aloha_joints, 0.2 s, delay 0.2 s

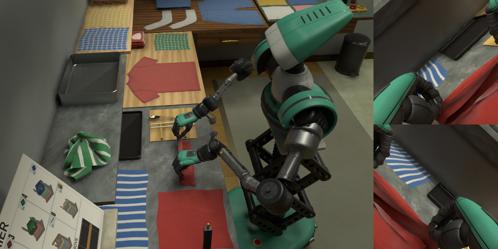R joints 25 48 -51 123 2 -59 57, 481 -115 77, 28 5 -96, 94 19 28, 0, tips 15 43 123, 21 55 126, 4 52 124, -12 48 122, -27 50 109. L joints 57 52 -83 121 7 -59 76, 488 89 80, 25 -6 -97, -94 21 -26, 0, tips 16 -44 122, 21 -57 125, 4 -55 124, -13 -53 122, -28 -54 109. Torso joints 287. Base. Camera 544 1078 1210, -6 -75 -66, -100 8 0
[0.990, 0.903, -1.457, 2.107, 0.115, -1.035, 1.327, 0.00, 0.016, -0.044, 0.122, 0.021, -0.057, 0.125, 0.004, -0.055, 0.124, -0.013, -0.053, 0.122, -0.028, -0.054, 0.109, 0.439, 0.843, -0.892, 2.146, 0.039, -1.030, 0.994, 0.00, 0.015, 0.043, 0.123, 0.021, 0.055, 0.126, 0.004, 0.052, 0.124, -0.012, 0.048, 0.122, -0.027, 0.050, 0.109, 0.287, 0.000, 0.000, 0.000]

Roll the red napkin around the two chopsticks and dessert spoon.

[0.939, 0.946, -1.460, 2.197, -0.002, -1.066, 1.384, 0.01, 0.016, -0.051, 0.120, 0.021, -0.051, 0.123, 0.004, -0.054, 0.123, -0.013, -0.053, 0.122, -0.028, -0.055, 0.109, 0.382, 0.898, -0.903, 2.224, -0.059, -1.018, 1.073, 0.01, 0.017, 0.053, 0.119, 0.020, 0.046, 0.123, 0.004, 0.051, 0.123, -0.012, 0.048, 0.122, -0.027, 0.050, 0.109, 0.287, 0.000, 0.000, 0.000]
